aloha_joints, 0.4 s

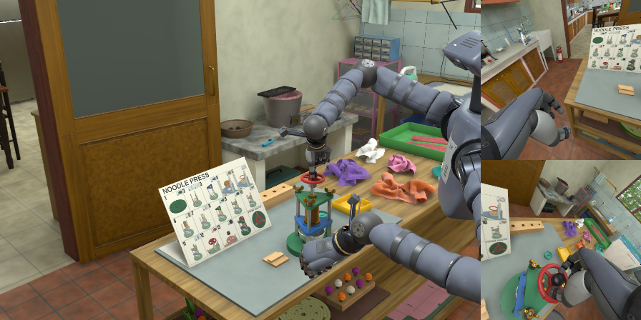R joints 112 19 -118 96 96 -103 159, 511 -161 296, 0 -1 -100, 1 -100 1, 17, tips 15 24 124, 15 68 125, 7 44 65, -10 41 57, -22 41 52. L joints -18 73 10 130 58 -52 58, 441 301 234, 7 -42 -91, -99 -17 0, 15, tips 15 -26 124, 15 -68 125, 7 -43 74, -10 -40 66, -22 -39 59. Torso joints 786. Base. Camera 317 1412 978, 25 -89 -37, -97 -26 -3
[-0.322, 1.270, 0.178, 2.276, 1.009, -0.912, 1.017, 0.16, 0.015, -0.026, 0.124, 0.015, -0.068, 0.125, 0.007, -0.043, 0.074, -0.010, -0.040, 0.066, -0.022, -0.039, 0.059, 1.958, 0.339, -2.067, 1.681, 1.676, -1.800, 2.767, 0.17, 0.015, 0.024, 0.124, 0.015, 0.068, 0.125, 0.007, 0.044, 0.065, -0.010, 0.041, 0.057, -0.022, 0.041, 0.052, 0.786, 0.000, 0.000, 0.000]

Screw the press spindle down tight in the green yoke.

[-0.322, 1.269, 0.175, 2.277, 1.006, -0.912, 1.018, 0.16, 0.015, -0.026, 0.124, 0.015, -0.068, 0.125, 0.007, -0.044, 0.074, -0.010, -0.040, 0.066, -0.021, -0.039, 0.059, 2.025, 0.466, -2.098, 1.953, 1.369, -1.597, 2.358, 0.19, 0.015, 0.024, 0.124, 0.015, 0.069, 0.125, 0.006, 0.044, 0.073, -0.010, 0.041, 0.064, -0.022, 0.040, 0.057, 0.787, 0.000, 0.000, 0.000]
